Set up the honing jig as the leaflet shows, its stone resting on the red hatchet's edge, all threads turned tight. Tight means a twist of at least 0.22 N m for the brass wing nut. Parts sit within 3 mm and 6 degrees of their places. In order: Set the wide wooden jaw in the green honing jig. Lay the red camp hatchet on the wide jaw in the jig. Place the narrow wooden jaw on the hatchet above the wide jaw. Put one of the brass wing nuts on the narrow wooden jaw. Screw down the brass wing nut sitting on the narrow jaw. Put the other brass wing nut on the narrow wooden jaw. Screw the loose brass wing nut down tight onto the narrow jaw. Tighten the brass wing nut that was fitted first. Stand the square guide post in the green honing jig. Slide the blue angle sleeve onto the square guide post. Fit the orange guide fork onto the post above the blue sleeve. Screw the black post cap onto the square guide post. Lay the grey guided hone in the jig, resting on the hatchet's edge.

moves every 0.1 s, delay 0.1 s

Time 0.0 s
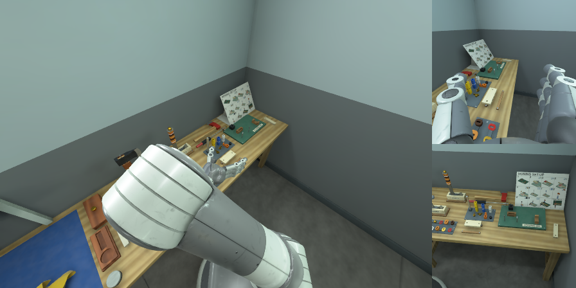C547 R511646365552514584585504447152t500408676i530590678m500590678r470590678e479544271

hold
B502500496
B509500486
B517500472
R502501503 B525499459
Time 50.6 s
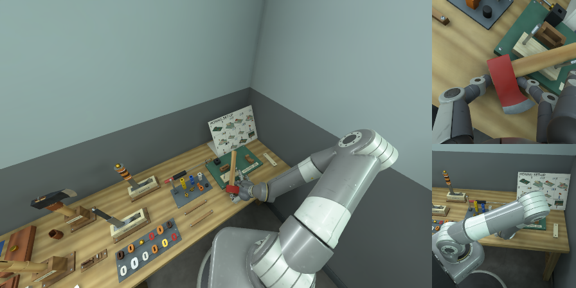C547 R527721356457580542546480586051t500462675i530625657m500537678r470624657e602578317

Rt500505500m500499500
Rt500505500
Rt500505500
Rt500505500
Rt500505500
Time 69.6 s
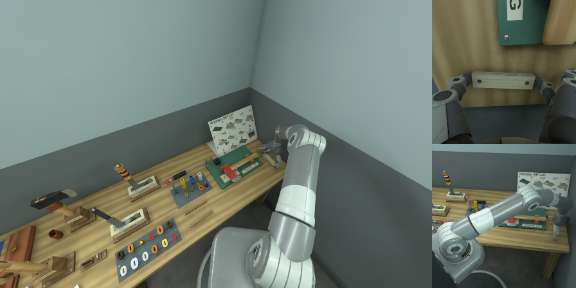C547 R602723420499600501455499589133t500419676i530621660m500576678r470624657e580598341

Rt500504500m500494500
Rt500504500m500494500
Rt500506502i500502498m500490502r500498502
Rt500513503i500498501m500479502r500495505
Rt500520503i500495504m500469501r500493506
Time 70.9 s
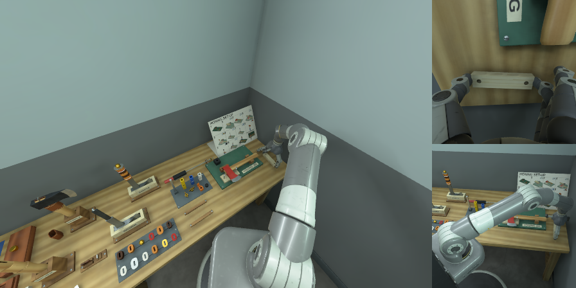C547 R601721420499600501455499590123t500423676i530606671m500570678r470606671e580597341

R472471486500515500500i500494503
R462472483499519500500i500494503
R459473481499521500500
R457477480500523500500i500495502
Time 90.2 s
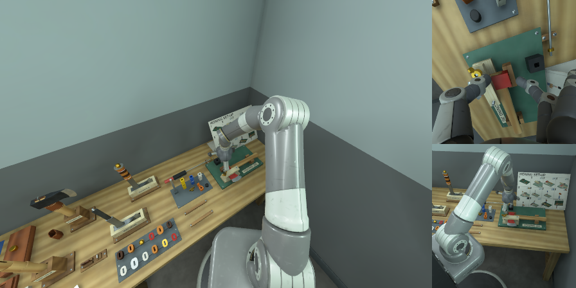C547 R510701391499600500476500597051t500461676i530625657m500536678r470624657e544559332

R495501470500479500500
R483500472500480500500
R472500481500479500500t500498500
R468500493500479500500t500498500
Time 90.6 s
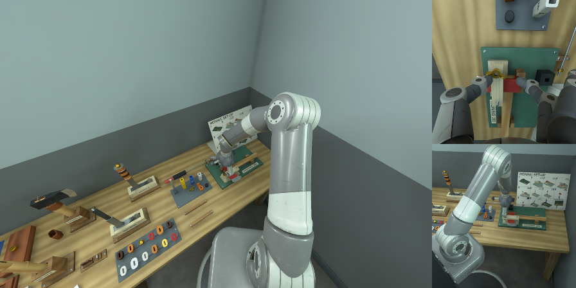C547 R509701380499600500446499584049t500463676i530625657m500536678r470624657e545555328

R471500506500480500500t500499500
R479500517500480500500
R493500521500479500500
R507500519500479500500t500503500
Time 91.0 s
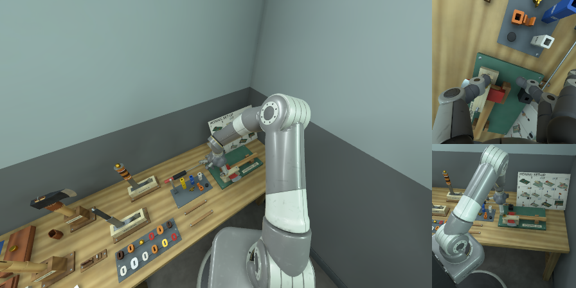C547 R498701381500600500422500562053t500459676i530625657m500536678r470624657e542558331

R519500509500479500500
R526501497501479500500t500502500
R524501483501479500500e522493492
R516500472500479500500t500498500
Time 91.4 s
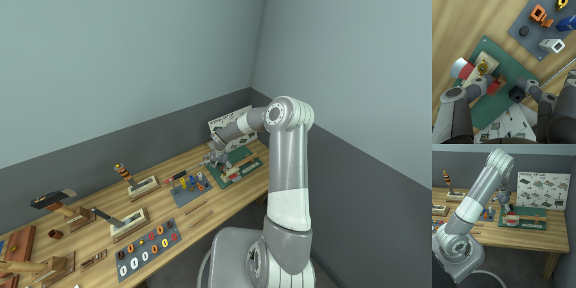C547 R504701385500600500406500534048t500464676i530625657m500536678r470624657e548560332

R502500468500480500500
R489501469500481500500t500497500
R478500480499488500500t500498500
R473500495t500499500
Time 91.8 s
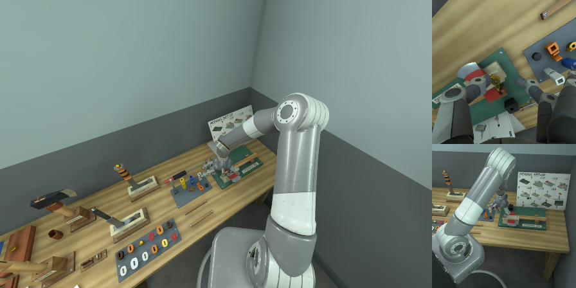C547 R505701372499600501400499502051t500461676i530625657m500536678r470624657e551556328

R476500512t500501500
R484500522500501500500
R497500527t500503500
R511501526t500503500
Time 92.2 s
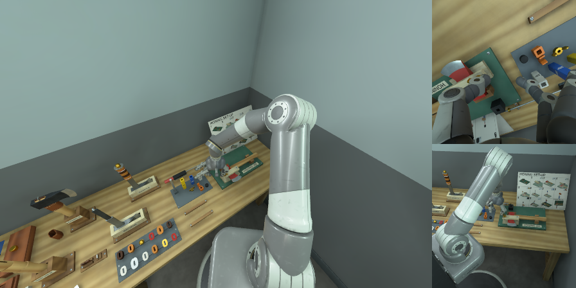C547 R496701375500600500400500499053t500460676i530625657m500536678r470624657e546559332

R522500516
R528500504
R525500489
R517501479t500497500
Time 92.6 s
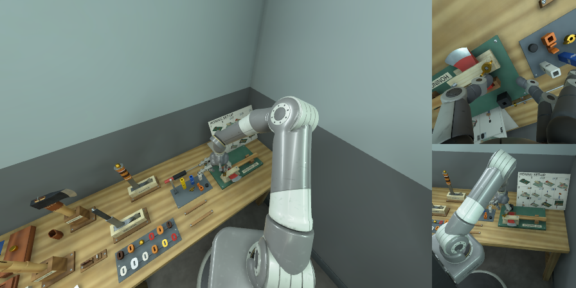C547 R503701382500600500400500499048t500464676i530625657m500536678r470624657e551561332

R503501474t500497501
R490500474t500497501
R479500484t500498500
R474500496
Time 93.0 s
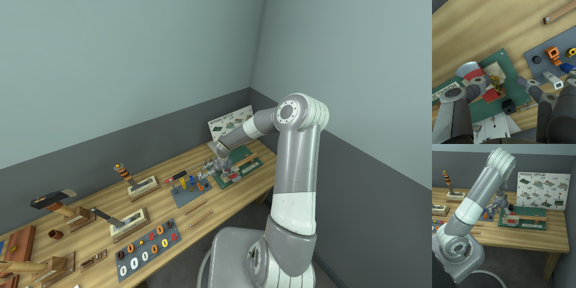C547 R505702372499600500400499499052t500461676i530625657m500536678r470624657e551556328

R478500510
R485500519t500503499e497512511
R493500517
Rt500503500
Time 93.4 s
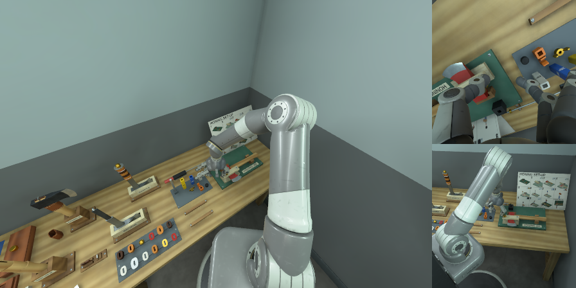C547 R497702373500600500400500500054t500458676i530625657m500536678r470624657e546559332

hold
hold
hold
hold
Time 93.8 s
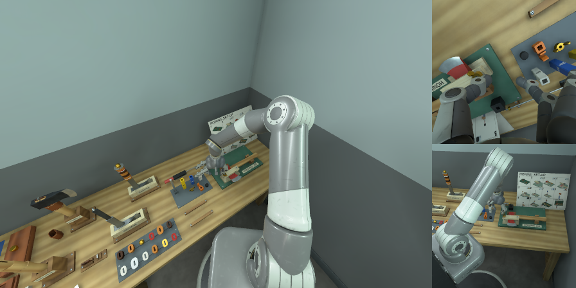C547 R496702376500600500400500500050t500462676i530625657m500536678r470624657e547560332

R498490499501499500500t500499500
R493482496501496500500
R480485488503489501500
R466494480505482502500
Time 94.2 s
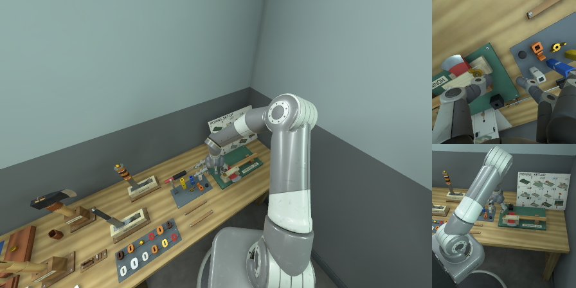C547 R494698375499600501400499497050t500462676i530625657m500536678r470624657e546557330

R457499476507477502500
R454500474507476503500
R455505474507476504500
R458512476506477504500
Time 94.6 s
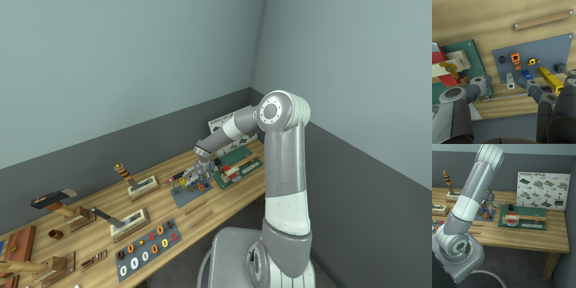C547 R477697366494599510406498465051t500462676i530625657m500536678r470624657e538553327

R465521480505481504500
R473528485503486503500e474515509
R483526492502492502500e480516510
R492519499501497502500e487512507
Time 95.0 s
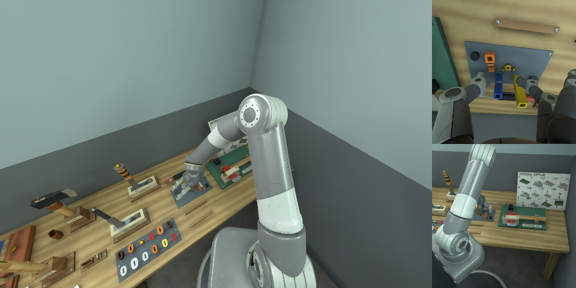C547 R461705357486598514421497439051t500462676i530625657m500536678r470624657e525557329

R497510500
R500503500
R501500500500500500500
hold
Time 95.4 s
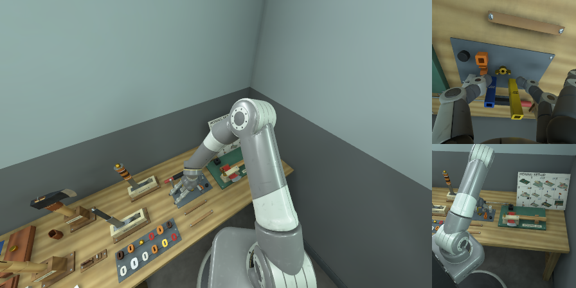C547 R458711357484598514423497437051t500462676i530625657m500536678r470624657e521560331

hold
R500499500
hold
hold
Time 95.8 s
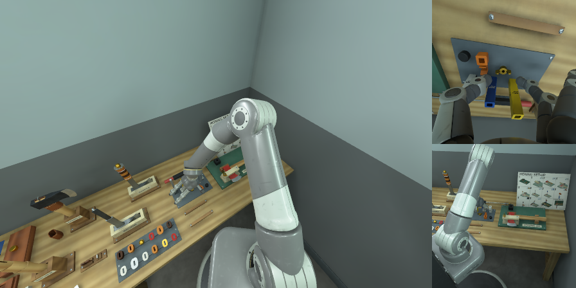C547 R458710357484598514422497437051t500462676i530625657m500536678r470624657e521560331

hold
R499506501
R498513502
R497517502
R497518502500501500500
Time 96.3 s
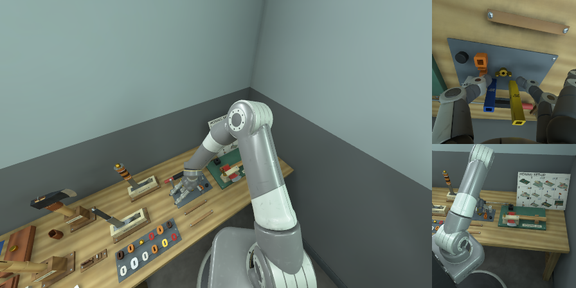C547 R458714357484598514422497437051t500462676i530625657m500536678r470624657e520562332

R498515502
R498511502
R499506502
R500502500
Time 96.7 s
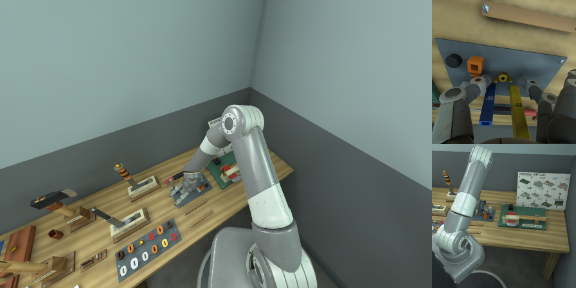C547 R457720358484598514422497438051t500462676i530625657m500536678r470624657e516567334

hold
Rt500504500m500496500
Rm500495500
Rt500505500
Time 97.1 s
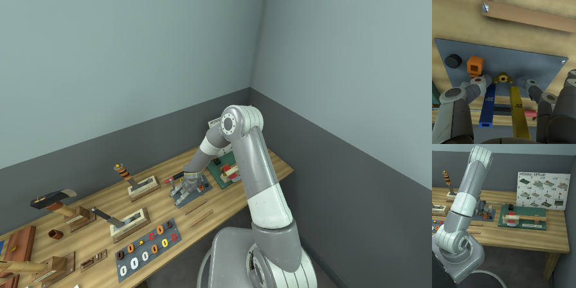C547 R457720358484598514422497438048t500463676i530625657m500534678r470624657e515567334

Rt500505500m500495500
Rt500505500m500495500
Rt500505500m500495500
Rt500501500m500498500
Rt500504499i500497502m500493498r500496503
Rt500506498i500493506m500489496r500493506
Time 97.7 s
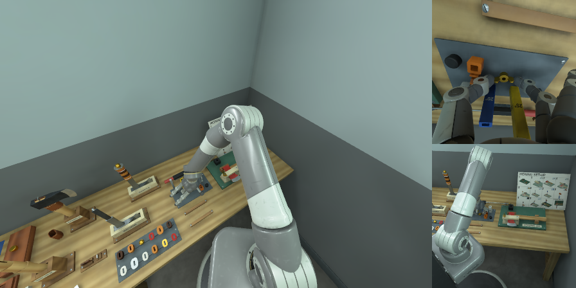C547 R457720358484598514422497438039t500468676i530625657m500530679r470624657e515567334

Ri500493506r500492506
Rt500507498i500492506m500489497r500492506
Ri500492506r500492506
Rt500508498i500492506m500490498r500492505
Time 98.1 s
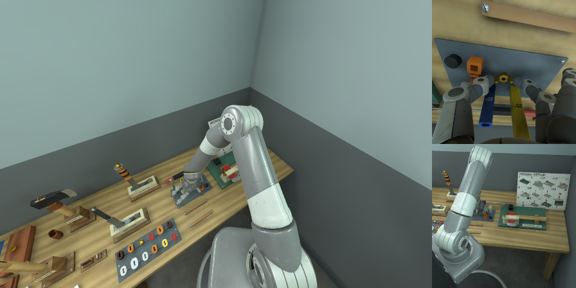C547 R457720358484598514422497438037t500468676i530618663m500528677r470616663e515567334

R500498500i500492505r500492505
R500490500i500492505r500492505
R502480499i500492505r500493504
R508470495500502500500i500492505r500493504
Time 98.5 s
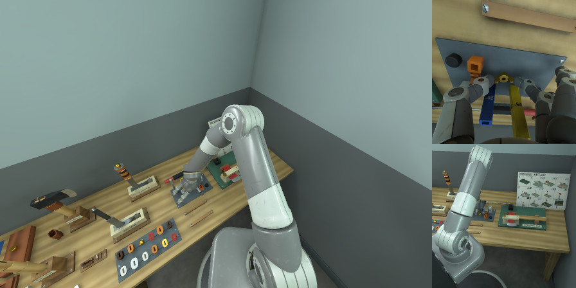C547 R457719358484598514422497438037t500468676i530607670m500529678r470607669e516566334

R513463491500504500500i500493504r500493504
R519459489500506499500
R524460491500510499500m500489497r500494503
R533468498500517500500
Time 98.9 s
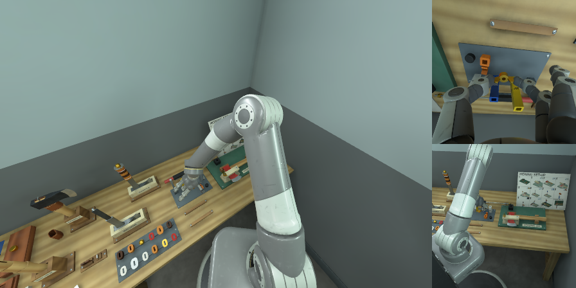C547 R462703355485598516418497442037t500468676i530599675m500529678r470599674e524553326

R541479506499524500500
R545490513499529500500
R546497518499531500500i500498500r500499501e511493492
R545500520500531500500e510496496
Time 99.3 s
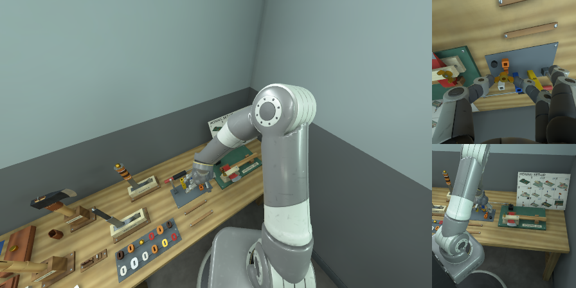C547 R479693357491598520404497473037t500468676i530599675m500529678r470595676e532543315

R546500521500531499500
R546500520500531499500i500498501
R546500521500532499500
R544500523500531500500
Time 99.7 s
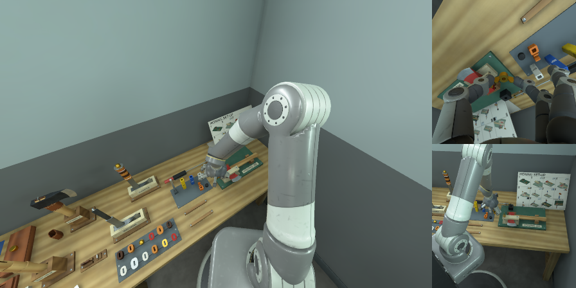C547 R500693366501598521402497521037t500468676i530596675m500529678r470595676e536542314

R542500526500531500500
R539500530500531499500
R536500533500530499500
R532500532500528500500
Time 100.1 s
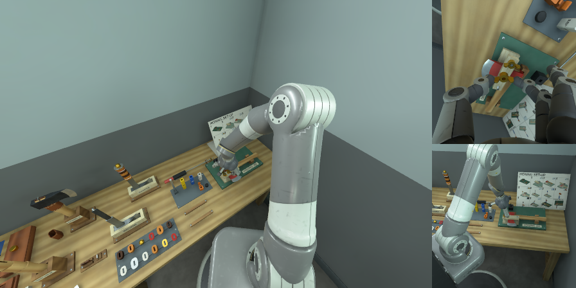C547 R519693377511598518424497564037t500468676i530595676m500529678r470595676e541544317

R527502529501524500500
R518507519501516499500
R508511510500508499500
R503508503
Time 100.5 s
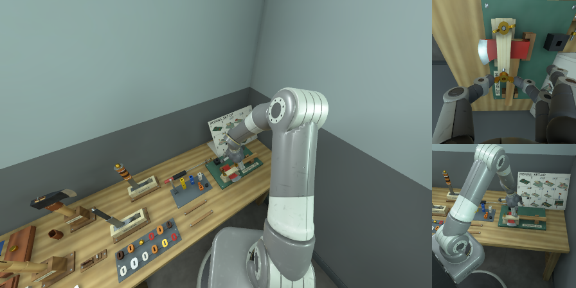C547 R530695389516598513451497587037t500468676i530595676m500529678r470595676e543550323

hold
R499499500501499500500
hold
R500500500
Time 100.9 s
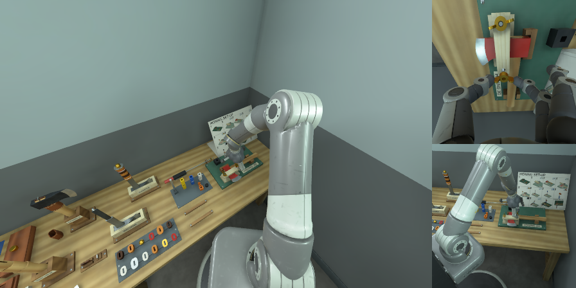C547 R531697390517598512453497588037t500468676i530595676m500529678r470595676e543551325

hold
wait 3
R500501500
R501503500
R501505499
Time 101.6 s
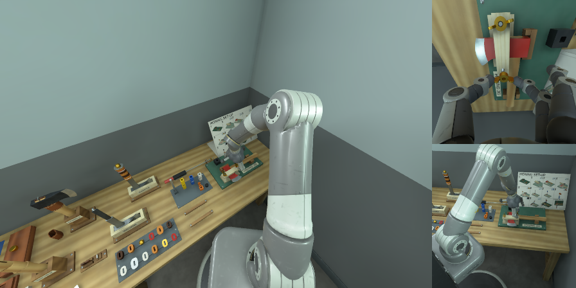C547 R531697390517598513453497588037t500468676i530595676m500529678r470595676e543551325

R501505499500501501500
R501505499
R501505500
R500506500
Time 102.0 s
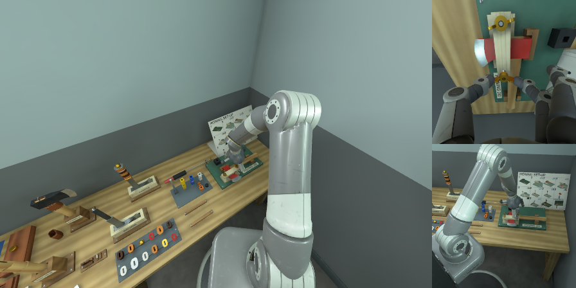C547 R532699390516598512454496589037t500468676i530595676m500529678r470595676e543553326

R500506500
R500505500
R500503500501500500500
hold
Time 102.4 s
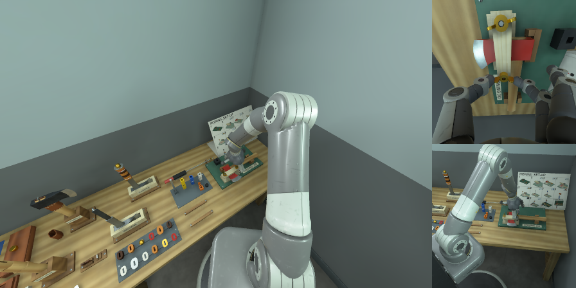C547 R532702389516598512454497589037t500468676i530595676m500529678r470595676e542554327

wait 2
Rt500504499m500494498
Rt500501500m500499500
Rt500499500m500501500
Rt500497500m500503500
Rt500496500m500504500
R502500501499500501500t500494500i500507497m500505500r500507497
